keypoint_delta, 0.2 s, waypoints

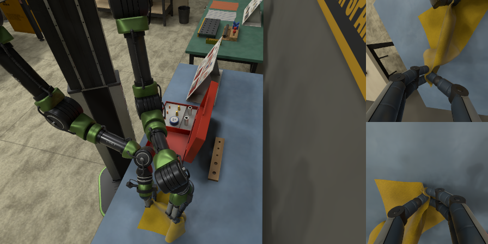R -140 920 377, 8 99 -6, 12 5 99, 0, tips 0 -5 146, 12 6 146, -12 6 147. L -23 787 266, -15 92 -35, 65 36 67, 0, tips 0 7 145, 12 -4 146, -12 -6 147. Base. Camera 947, 0 74 68, 100 0 0

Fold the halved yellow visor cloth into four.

R477477503516493476516497485t500518491i500488495m500484493 L499500500504501504498498498t500485493i500510495m500513494 B500500500
